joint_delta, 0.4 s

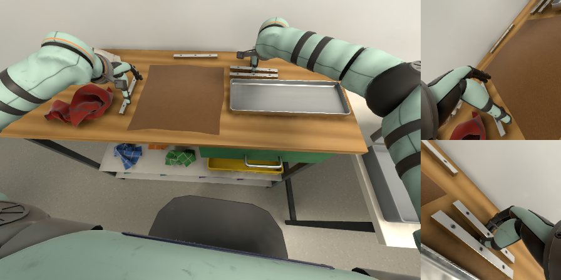R joints 87 31 -78 62 72 -67 79, 683 -71 863, 0 0 -100, 100 2 0, 19, tips 13 23 104, 19 54 105, 5 55 105. L joints 31 74 -17 127 80 -93 79, 472 304 930, 0 0 -100, -100 0 0, 81, tips 13 10 103, 18 -89 104, 3 -89 105. Torso joints 213. Base. Head 8 55. Camera 146 11 1313, 43 8 -90, 14 -99 -2

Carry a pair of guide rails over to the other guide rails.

R505502503503506493500501t499500500i500500500m499501500 B500500500 E501500
